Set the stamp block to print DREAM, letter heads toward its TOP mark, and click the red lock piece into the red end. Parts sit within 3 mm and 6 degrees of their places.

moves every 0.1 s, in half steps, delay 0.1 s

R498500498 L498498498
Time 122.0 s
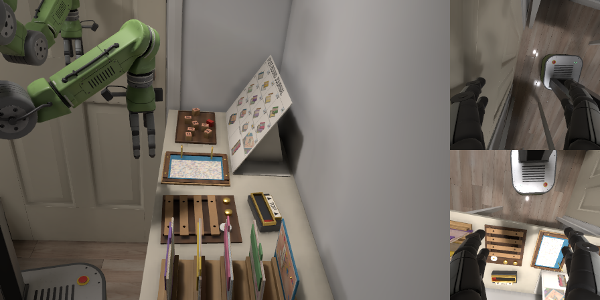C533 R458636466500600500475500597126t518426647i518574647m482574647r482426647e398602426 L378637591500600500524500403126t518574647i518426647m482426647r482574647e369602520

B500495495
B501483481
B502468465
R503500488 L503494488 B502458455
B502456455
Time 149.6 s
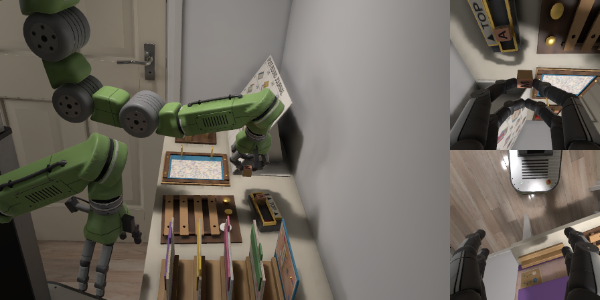C533 R455664387500600500532500595126t518426647i518574647m482574647r482426647e383629386 L532661478496590543400499492021t518517647i518481647m482494642r482506642e461620468

L527530475498488498500
L511522489
L502514498498500498500
hold
hold
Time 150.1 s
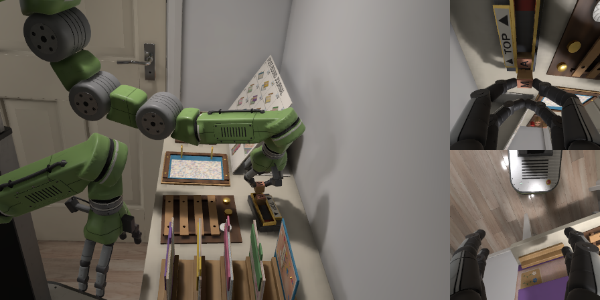C533 R455664387500600500532500595126t518426647i518574647m482574647r482426647e383629386 L539667471492590542402500481021t518517647i518481647m482494642r482506642e470619464

hold
hold
hold
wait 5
L498498502
hold
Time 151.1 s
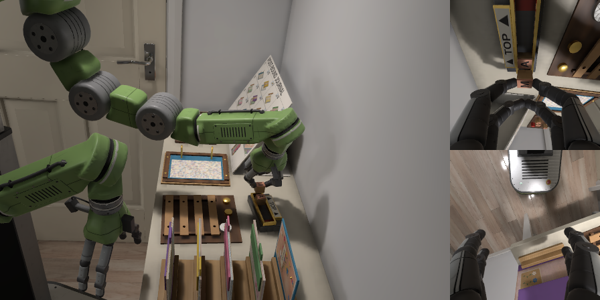C533 R455664387500600500532500595126t518426647i518574647m482574647r482426647e383629386 L539668471492591542402500482021t518517647i518481647m482494642r482506642e470619464

hold
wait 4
L498500500500498498500
L498502500500496498500
L496506502500496500500
L496508502
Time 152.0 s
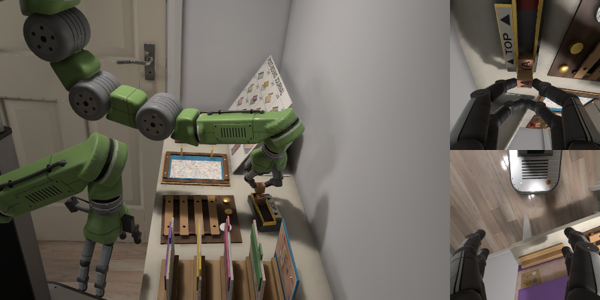C533 R455664387500600500532500595126t518426647i518574647m482574647r482426647e383629386 L540668471492591541402501480021t518517647i518481647m482494642r482506642e470619464

L496510500
L498510500
L498510500
L498510500
L498510500
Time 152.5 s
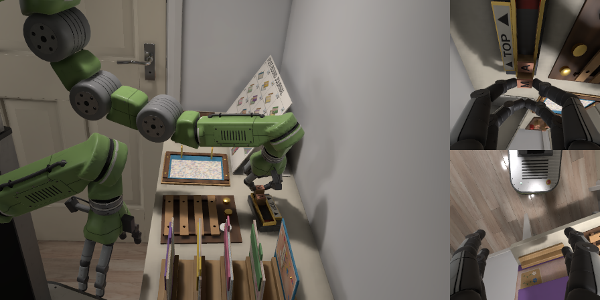C533 R455664387500600500532500595126t518426647i518574647m482574647r482426647e383629386 L539671471491591541402500479021t518517647i518481647m482494642r482506642e470621464

L498510500
L498510500
L498510500
L496510500
L496508500
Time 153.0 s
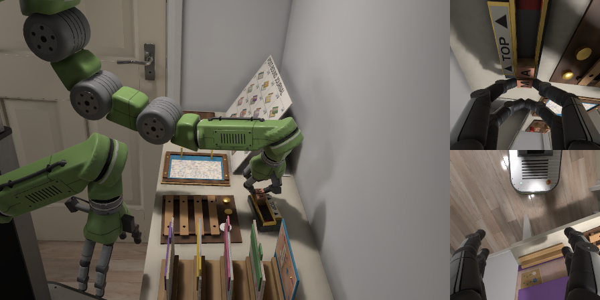C533 R455664387500600500532500595126t518426647i518574647m482574647r482426647e383629386 L539675471491591541402500479021t518517647i518481647m482494642r482506642e470623464

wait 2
L498498500t500491497i500513496m500503499r500497499
Lt500497499i500504499m500501500r500499500
Lt500501500i500499500m500499500r500501500
Lt500501500i500499500m500499500r500501500
Lt500502500i500498500m500498500r500502500
L498496500t500502500i500498500m500497500r500503500
L498482500t500506499i500494499m500490501r500510501
L498464500t500510500i500490500m500482503r500517503
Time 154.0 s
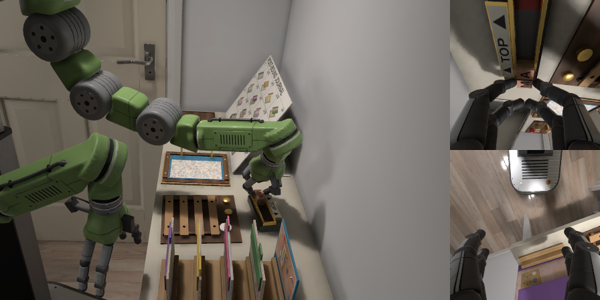C533 R455664387500600500532500595126t518426647i518574647m482574647r482426647e383629386 L539675471492591541402500479026t518520647i518478647m482492643r482509643e470623464

L492446504i500493500m500483503r500517503
L485436513m500487503r500513503
L462438534498502500500
L437454558496506500500m500496501r500504501
L416476581494508500500
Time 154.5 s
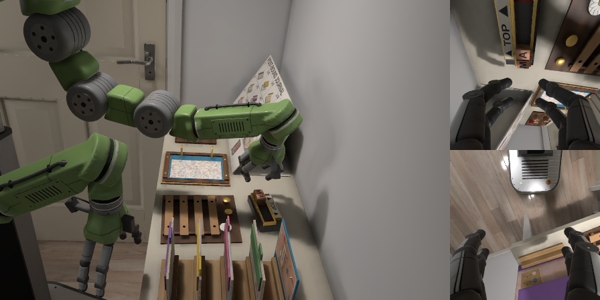C533 R455664387500600500532500595126t518426647i518574647m482574647r482426647e383629386 L535661476493591540402501481044t518530647i518470647m482472646r482528646e463619468

L409490591494508500500
L409498597496508500500m500499500r500501500
L413502599496508500500
L419502603496508502500
L424502604496508502500
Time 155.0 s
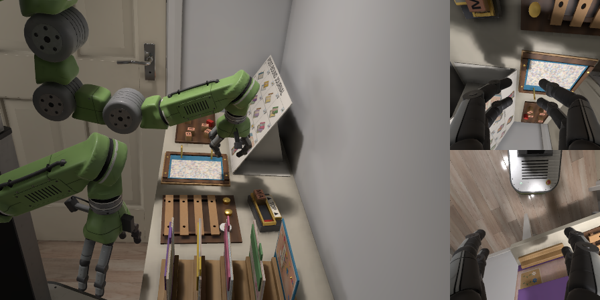C533 R455664387500600500532500595126t518426647i518574647m482574647r482426647e383629386 L515659497497593536401502488044t518530647i518470647m482471647r482529647e444625478

L430502608496508502500
Re500502500 L434502612496508502500e451504527
L442500615496508500500e465504528
L446502617494508500500
L453508621496508500500
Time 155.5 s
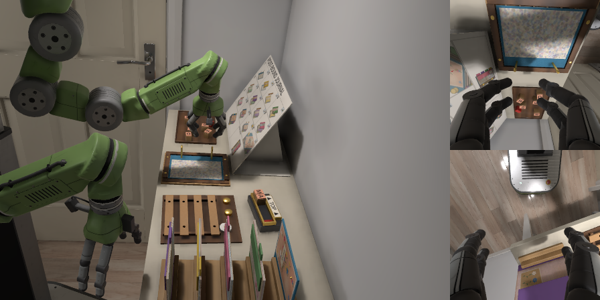C533 R455664387500600500532500595126t518426647i518574647m482574647r482426647e384629386 L497660527500595531400501496044t518530647i518470647m482470647r482530647e429629487

L459514622496508500500
L462530618496508500500
L468544608496508500500
L475554588498506500500
L482554565500504500500
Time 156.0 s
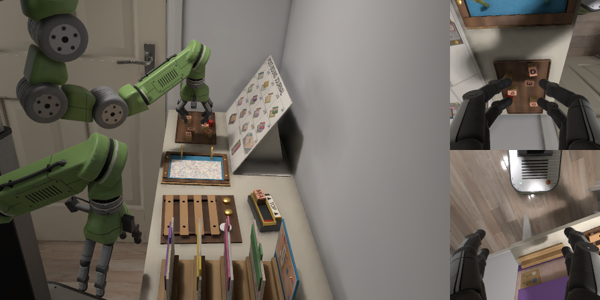C533 R455664387500600500532500595126t518426647i518574647m482574647r482426647e384629386 L488666554501596526400501503044t518530647i518470647m482470647r482530647e429632495

L488544537500502500500
L495530516
L498514504
hold
hold
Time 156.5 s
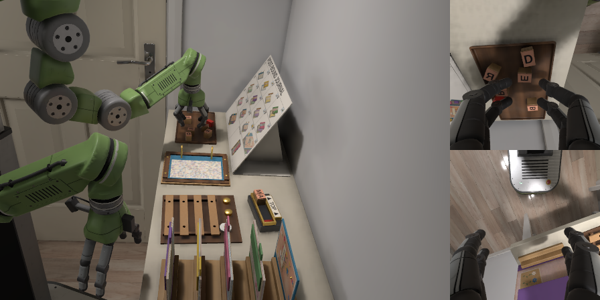C533 R455664387500600500532500595126t518426647i518574647m482574647r482426647e384629386 L486676564501597525400500505044t518530647i518470647m482470647r482530647e429636499

L498498498
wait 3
L498512500t500494500i500506500m500506500r500494500
L500524500t500488500i500512500m500511500r500489500
L500524500t500487500i500513500m500512500r500488500
L498514500t500497499i500502499m500502499r500498499
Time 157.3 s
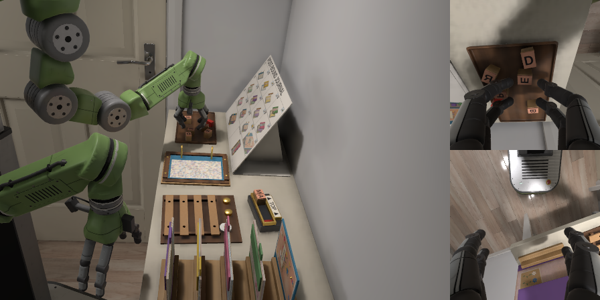C533 R455664387500600500532500595126t518426647i518574647m482574647r482426647e384629386 L486678564501597526400500505034t518525647i518475647m482475647r482525647e429637499

Lt500495498i500508497m500507498r500493498
Lt500491497i500513495m500512496r500488496
Lt500488496i500518494m500517495r500483495
hold
Lt500488496i500517494m500508497
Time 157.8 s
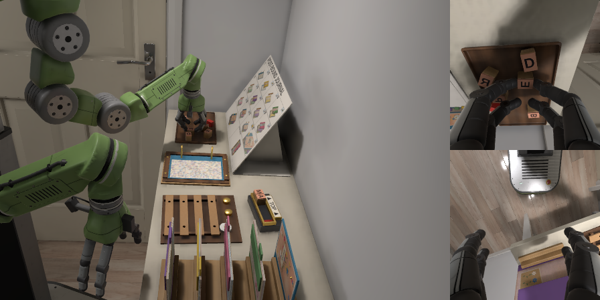C533 R455664387500600500532500595126t518426647i518574647m482574647r482426647e384629386 L486680564502597526400500505021t518519646i518482646m482492643r482508643e429638498

hold
hold
L498482498
L498462498
L500438496500502500500
L501424490500506500500
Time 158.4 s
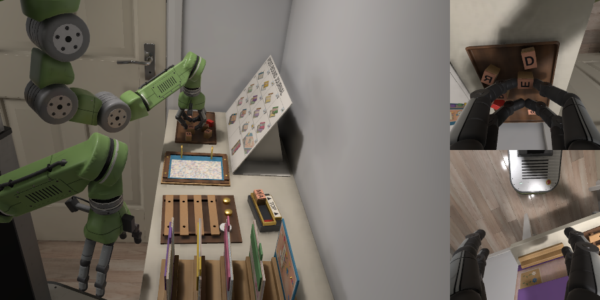C533 R455664387500600500532500595126t518426647i518574647m482574647r482426647e384629386 L486677564502597526400501505021t518518646i518482646m482494642r482507642e429637499

L512422467500524500500
L523432439500544502500
L537454408500566502500
L546476385500582500500
L551494375500590500500
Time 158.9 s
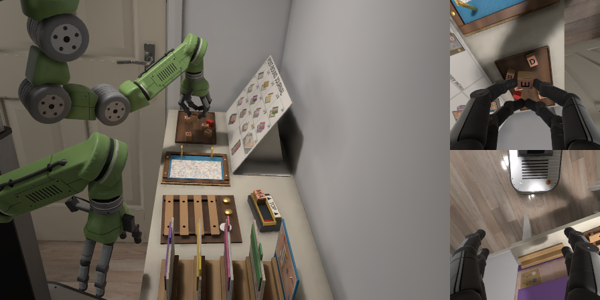C533 R455664387500600500532500595126t518426647i518574647m482574647r482426647e384629386 L492660553508597525406500533021t518518646i518482646m482494642r482507642e429630495

L553498373498592500500
L553500373498592500500
L555502375498590500500
L557502375498592500500
L559500377498592500500
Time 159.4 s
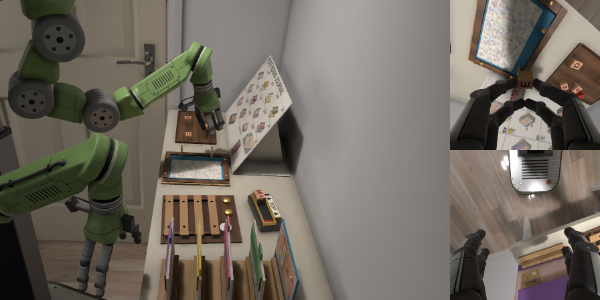C533 R455664387500600500532500595126t518426647i518574647m482574647r482426647e384629386 L506660520523597512457499590021t518518646i518482646m482494642r482507642e426631487

L559500377498592500500
L561498378498592500500
L564498380498592498500
L566498384496592498500
L568500386498590498500
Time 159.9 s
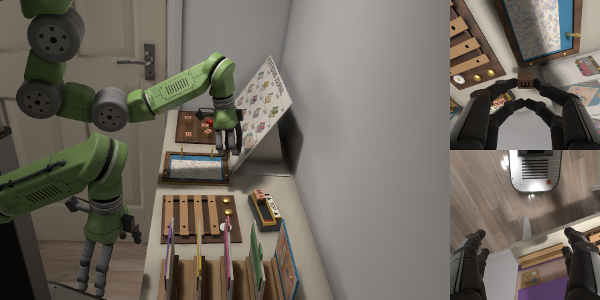C533 R455664387500600500532500595126t518426647i518574647m482574647r482426647e384629386 L521660489523597492536499593021t518518646i518482646m482494642r482507642e436627484

L568502388498590498500
L564510396498586500500
L559518407498580500500
L548528425498564498500e565472476
L535534446498546496500e547482481
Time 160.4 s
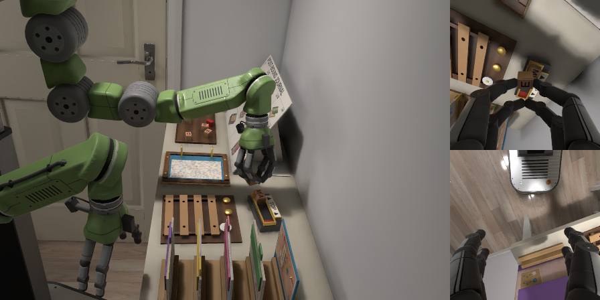C533 R455664387500600500532500595126t518426647i518574647m482574647r482426647e383629386 L538662461509597478591502542021t518518646i518482646m482494642r482507642e457618478

L518530469498528498500
L507522484498514498500
L502512496
L500504500500500498500
hold
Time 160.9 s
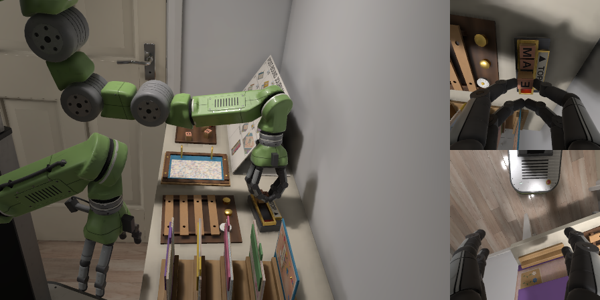C533 R455664387500600500532500595126t518426647i518574647m482574647r482426647e383629386 L543669453504597475598501519021t518518646i518482646m482494642r482507642e464616475

hold
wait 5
L500498498
Lt500487495i500516495
L500500500500500498500
L498504500
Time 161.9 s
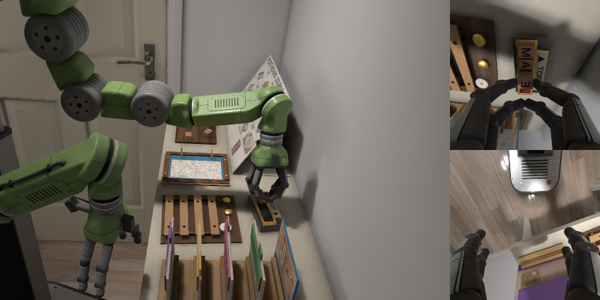C533 R455664387500600500532500595126t518426647i518574647m482574647r482426647e383629386 L543669453504597475598501519021t518518646i518481646m482494642r482507642e464616475

L498508500
L498510500
L498510500
L498510500
L498510500
